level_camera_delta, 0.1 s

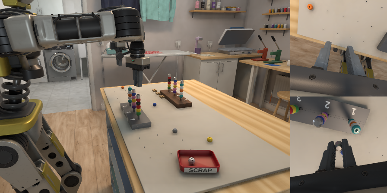R -34 247 872, 0 100 0, -69 0 72, 15. L -145 196 1119, 0 100 0, 38 0 -93, 30. Base. Camera 1213, 0 33 94, 100 0 0

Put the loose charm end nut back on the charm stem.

R471483513500456501486 L500500500 B500500500
